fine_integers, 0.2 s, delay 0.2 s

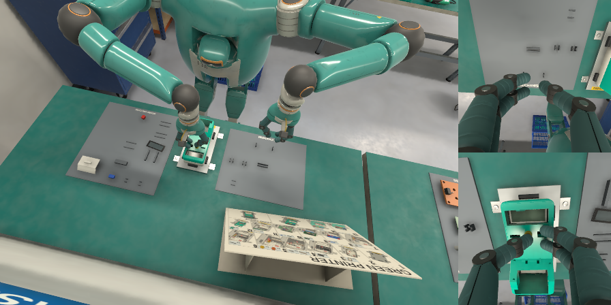R 454 3 74, 1 2 -100, 0 -100 -2, 9, tips 0 -11 142, 12 16 146, -12 15 146. L 409 262 168, 0 0 -100, 0 -100 0, 12, tips 0 15 146, 12 -14 147, -12 -14 147. Base. Camera 815 155 761, -46 -3 -89, -21 98 8
45441,326,7367,-31177,12,-168,924,0,-1089,14174,1152,1552,14611,-1151,1538,14650,40903,26185,16757,31366,74,-41,1192,0,1494,14552,1152,-1412,14669,-1151,-1405,14657,0,0,0

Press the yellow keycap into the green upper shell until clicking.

45431,-292,7011,-31462,67,-18,2578,0,-2808,15014,1151,1628,14632,-1151,1526,14654,41098,26140,16810,31368,73,-47,1204,0,1479,14544,1152,-1441,14699,-1152,-1350,14669,-4,-15,0
